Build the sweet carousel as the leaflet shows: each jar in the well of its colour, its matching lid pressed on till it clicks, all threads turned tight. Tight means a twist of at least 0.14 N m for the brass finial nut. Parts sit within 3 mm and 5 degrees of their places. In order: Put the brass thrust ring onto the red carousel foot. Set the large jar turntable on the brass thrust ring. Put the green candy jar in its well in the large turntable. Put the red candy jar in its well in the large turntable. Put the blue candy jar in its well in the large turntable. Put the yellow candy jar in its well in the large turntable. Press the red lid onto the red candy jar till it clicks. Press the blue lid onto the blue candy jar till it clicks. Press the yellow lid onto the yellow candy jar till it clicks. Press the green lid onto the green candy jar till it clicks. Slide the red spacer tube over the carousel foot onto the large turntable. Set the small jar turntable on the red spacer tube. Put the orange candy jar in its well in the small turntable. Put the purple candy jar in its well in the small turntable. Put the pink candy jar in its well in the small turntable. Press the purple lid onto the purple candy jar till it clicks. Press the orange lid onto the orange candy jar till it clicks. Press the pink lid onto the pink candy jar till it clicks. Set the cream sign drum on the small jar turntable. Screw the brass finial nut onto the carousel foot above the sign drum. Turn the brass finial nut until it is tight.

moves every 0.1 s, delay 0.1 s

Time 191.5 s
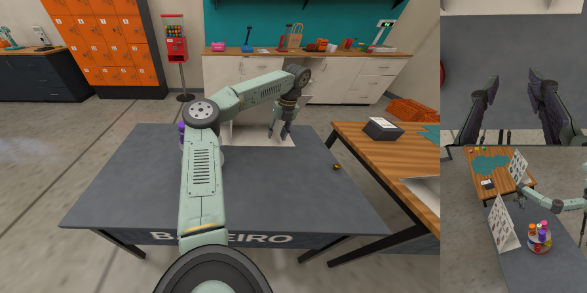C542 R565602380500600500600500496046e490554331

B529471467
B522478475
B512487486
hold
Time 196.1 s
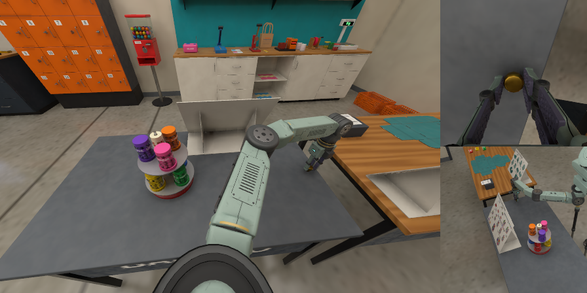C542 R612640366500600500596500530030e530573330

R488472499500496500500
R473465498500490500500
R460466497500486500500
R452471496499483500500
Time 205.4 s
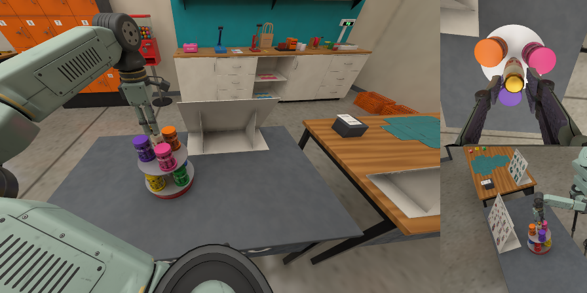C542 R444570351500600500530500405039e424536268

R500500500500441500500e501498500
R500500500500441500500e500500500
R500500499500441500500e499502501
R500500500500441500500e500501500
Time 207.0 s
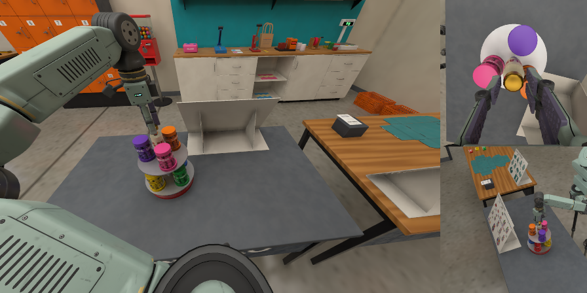C542 R444570351500600500462500593039e423536268

R500500500500500500500
hold
R500500500500501500461
R500501500500506500500
R500501500500514500500
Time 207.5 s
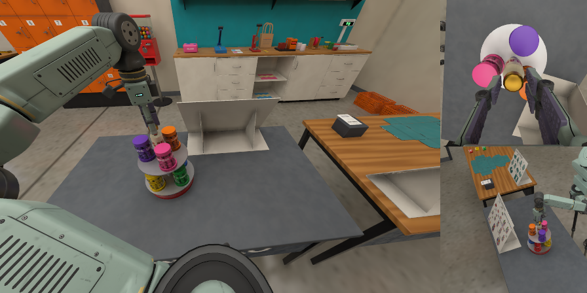C542 R444570351500600500461500592036e423536268

R500501500500531500500
R500501500500548500500
R500501501500557500500e493521510
R500501501500559500500e496513507
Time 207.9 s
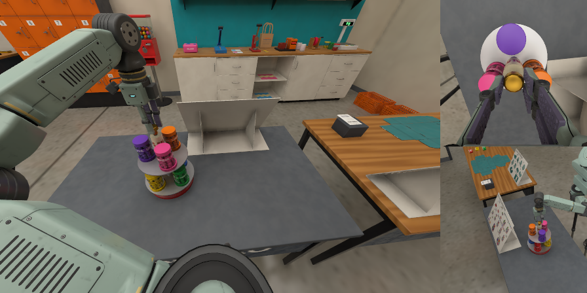C542 R444570351500600500510500600031e422540269

R500501501500560500500e498506503
R500501501500560500500e499504502
R500501501500559500500e500501501
R500501501500559500500e500501500
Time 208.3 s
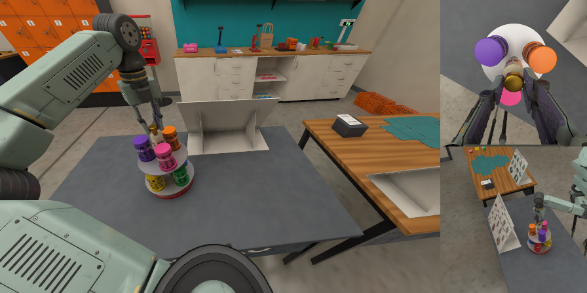C542 R444570351500600500581500558030e421544271

R500501501500558500500e500498499
R500501501500560499500e500501500
R501501501500559499500e500498499
R501501501500559499500e500501501
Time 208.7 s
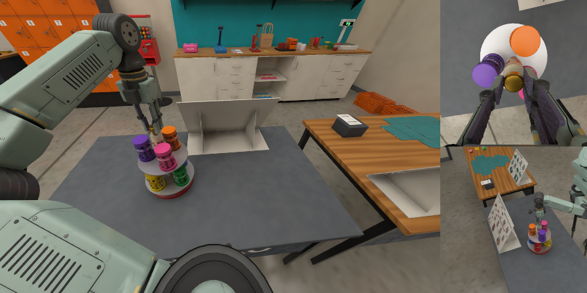C542 R444570351500600500598500480030e421543271

R501501501500559500500e500499499
R501501501500560500500
R501501501500559499500e500500500
R501501501500559499500e500501500
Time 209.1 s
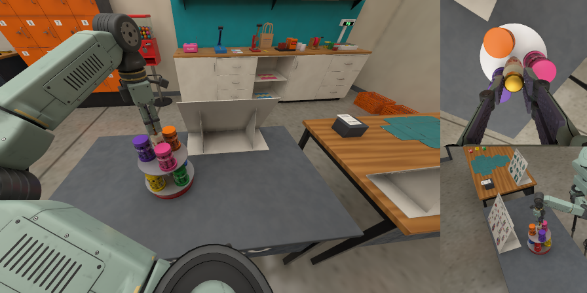C542 R444570351499600500550500413030e421544271

R502500501500558499500e501497498
R502500501500559500500e500501501
R502500500500559500500e500497499
R501500500500559499500e499501501
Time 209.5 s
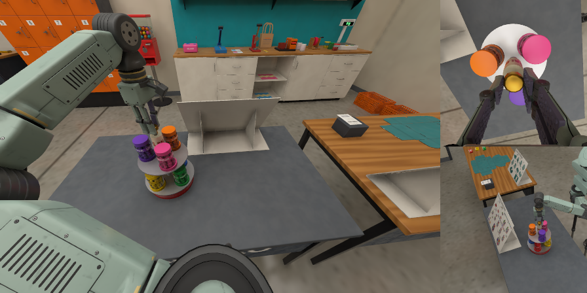C542 R444570351499600500470500405030e421543271

R501500500500559499500e501497498
R501500500500559500500
R501500500500559500500e498509505
R501500500500555500500e498507504
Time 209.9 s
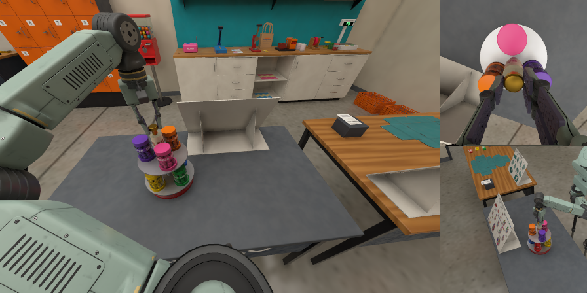C542 R444570351500600500409500459030e421544271

R501500500500536500500
hold
hold
hold
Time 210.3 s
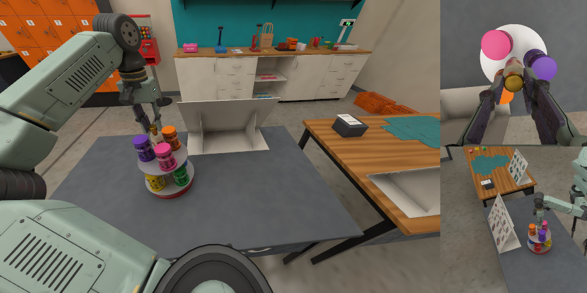C542 R444570351500600500400500500030e420546272

R500500500500494500510
R500499500500486500509
R500499500500469500500e503488494
R500500500500452500500
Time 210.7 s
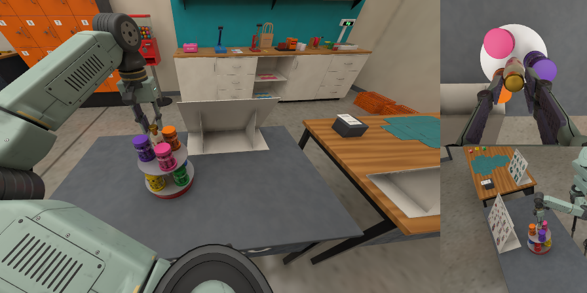C542 R444570351500600500401500486038e420545272

R500500499500443500500
R500500499500441500500
R500500500500440500500
R500500500500440500500e504491496
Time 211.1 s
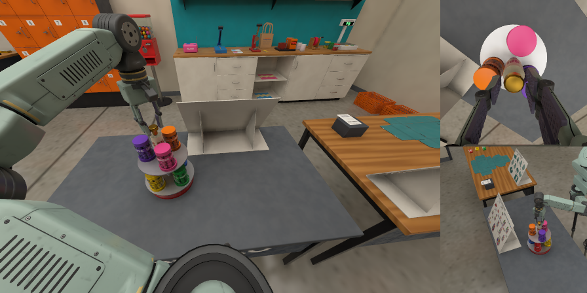C542 R444570351500600500441500420039e422539269

R500499500500441500500e502495497
R500500500500442500500e500500499
R500500500500442500500e499502500
R500500500501442500500e499501500
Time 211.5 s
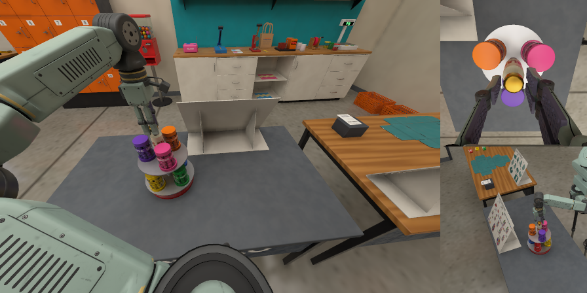C542 R444570351500600499520499402039e424535268

R500500500500441500500e500500500
R500500500500440500500e501499499
R500500500500440500500e499503501
R499500500500442500500e500498499
